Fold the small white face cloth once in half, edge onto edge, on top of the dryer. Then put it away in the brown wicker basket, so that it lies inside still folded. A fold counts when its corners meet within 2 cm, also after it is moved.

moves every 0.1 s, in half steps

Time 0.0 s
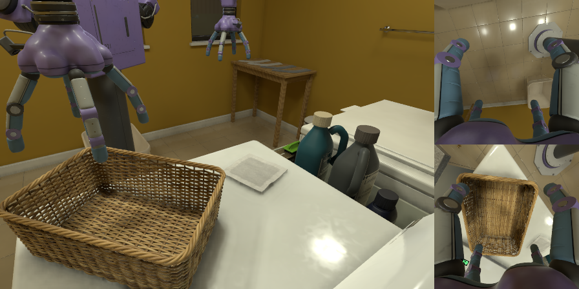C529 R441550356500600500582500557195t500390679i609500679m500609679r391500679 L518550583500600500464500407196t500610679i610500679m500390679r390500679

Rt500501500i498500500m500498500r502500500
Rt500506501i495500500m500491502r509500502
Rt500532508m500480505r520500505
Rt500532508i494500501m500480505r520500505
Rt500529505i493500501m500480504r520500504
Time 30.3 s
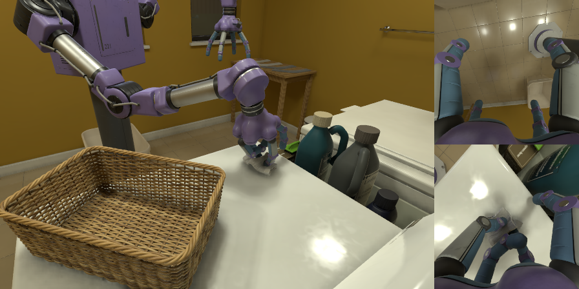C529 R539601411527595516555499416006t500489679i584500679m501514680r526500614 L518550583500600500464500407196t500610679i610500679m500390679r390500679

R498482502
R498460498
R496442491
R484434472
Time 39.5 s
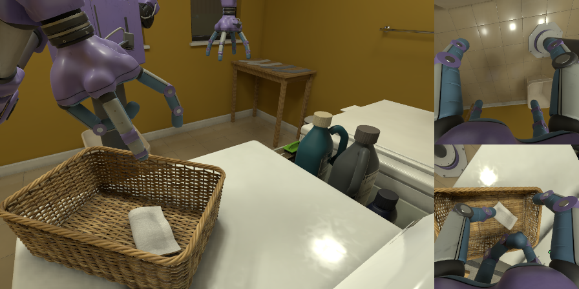C529 R465552348527595514546500411070t500455679i584500679m500544678r526500614 L518550583500600500464500407196t500610679i610500679m500390679r390500679

hold
hold
hold
hold
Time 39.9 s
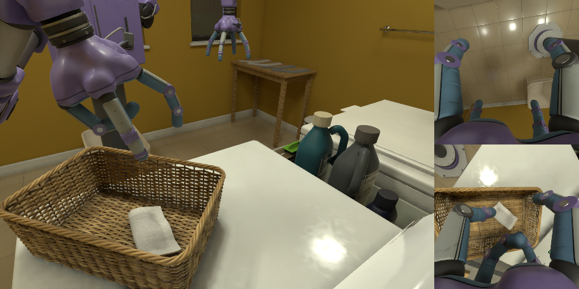C529 R465552348527595514546500411070t500455679i584500679m500544678r526500614 L518550583500600500464500407196t500610679i610500679m500390679r390500679

done
